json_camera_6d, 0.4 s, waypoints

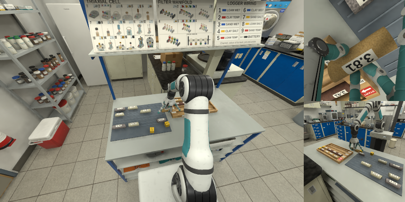R 154 74 952, -1 70 71, -17 -70 69, 32, tips 0 -27 146, 100 -32 140, 12 19 145, -12 19 146, -100 -32 140. Base. Camera 1664, 0 -74 -68
{"arm": {"position": [0.154, 0.074, 0.952], "rotation": [-0.985, 0.113, -0.132, -0.173, -0.702, 0.691], "gripper": 0.032, "thumb": [0.000, -0.027, 0.146], "index": [0.100, -0.032, 0.140], "middle": [0.012, 0.019, 0.145], "ring": [-0.012, 0.019, 0.146], "little": [-0.100, -0.032, 0.140]}, "base": [0.000, 0.000, 0.000]}

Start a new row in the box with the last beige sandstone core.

{"arm": {"position": [0.293, 0.028, 1.012], "rotation": [-0.985, 0.116, -0.127, -0.172, -0.704, 0.689], "gripper": 0.017, "thumb": [0.000, -0.003, 0.132], "index": [0.100, -0.033, 0.140], "middle": [0.006, 0.001, 0.135], "ring": [-0.006, 0.000, 0.136], "little": [-0.100, -0.032, 0.140]}, "base": [0.000, 0.000, 0.000]}
